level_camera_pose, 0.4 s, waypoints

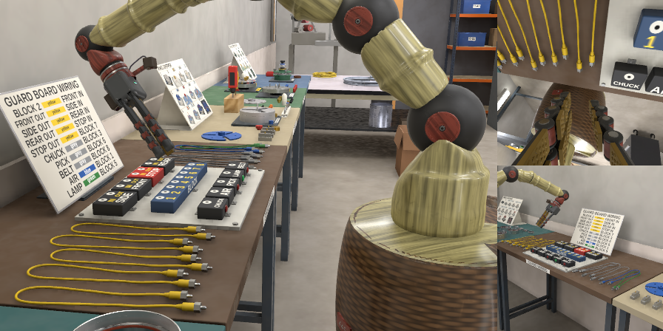R -182 272 1138, 57 76 -31, 14 28 95, 24. Base. Camera 1322, 0 27 96, 100 -1 0
R454568535557576469514528595024 B500500500

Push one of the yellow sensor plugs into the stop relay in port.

R454592535557576470514527595024
